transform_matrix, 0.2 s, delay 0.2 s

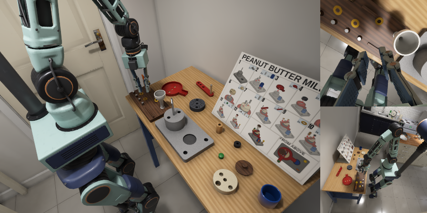R 340 73 149, 0 -1 -100, 67 -74 1, 26. Base. Camera 50 -575 640, 36 65 -67, 79 -59 -16
matrix: 0.739 0.674 0.000 0.340 0.674 -0.739 -0.009 0.073 -0.007 0.007 -1.000 0.149; gripper: 0.026
base: 0.000 0.000 0.000

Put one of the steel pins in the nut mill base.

matrix: 0.627 0.779 0.000 0.331 0.779 -0.627 0.001 0.113 0.001 -0.001 -1.000 0.088
